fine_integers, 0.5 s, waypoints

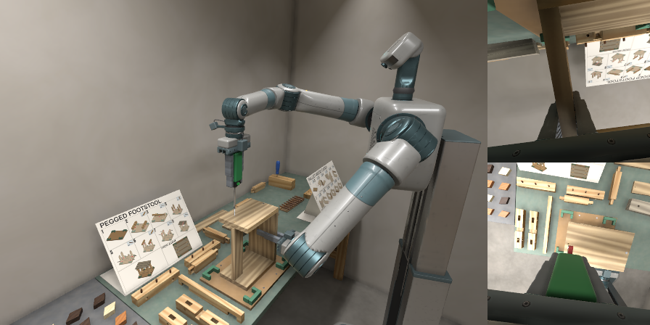R 598 216 451, 0 0 -100, -34 -94 0, 42. L 534 28 150, 94 -35 1, 35 94 0, 18. Base. Camera 305 1106 823, 27 -91 -31, -96 -28 1
59787,21644,45119,-30915,5429,-65,4181,53415,2825,14961,2817,15450,-2842,1784,0,0,0

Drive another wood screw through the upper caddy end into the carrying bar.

59800,21648,42451,-30914,5430,-73,3154,53433,2790,14941,2841,15522,-2858,0,6,-9,-4
